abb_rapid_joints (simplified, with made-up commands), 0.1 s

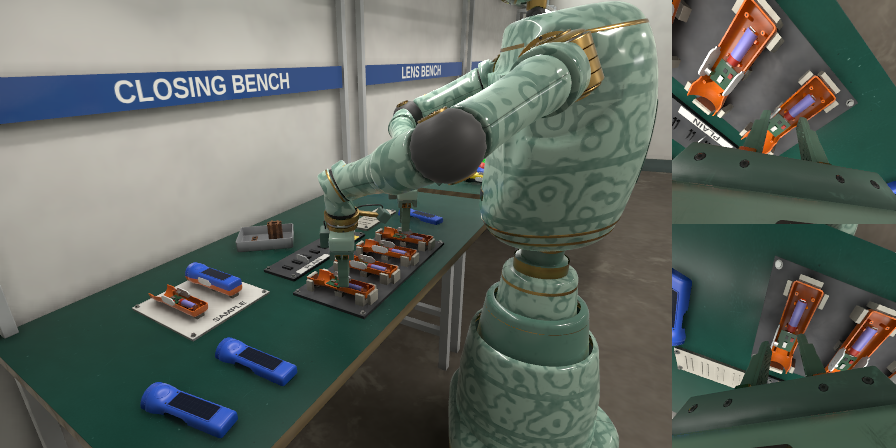R joints 76 11 -100 107 101 -113 126, 342 -19 66, 4 -15 -99, -19 97 -15, 37. L joints 74 58 -94 105 95 -74 81, 443 269 50, 5 -14 -99, -18 97 -14, 37. Torso joints 319. Base. Camera 248 1013 452, 25 -90 -35, -97 -25 -5
T_ROB_R: MoveAbsJ [76.0,10.8,-100.3,107.1,101.4,-112.6,125.6], v10, fine, tool0;
T_ROB_R: g_MoveTo 37.0;
T_ROB_L: MoveAbsJ [74.3,57.5,-93.9,105.0,94.8,-74.3,81.4], v10, fine, tool0;
T_ROB_L: g_MoveTo 37.2;
Set_torso [319.0];
Set_base [0.0,0.0,0.0];

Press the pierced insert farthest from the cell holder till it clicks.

T_ROB_R: MoveAbsJ [76.2,10.8,-100.3,107.3,101.5,-112.7,125.8], v10, fine, tool0;
T_ROB_L: MoveAbsJ [74.7,57.8,-93.7,104.9,96.6,-75.0,80.8], v20, fine, tool0;
T_ROB_L: g_MoveTo 37.0;
Set_base [0.1,0.0,0.0];
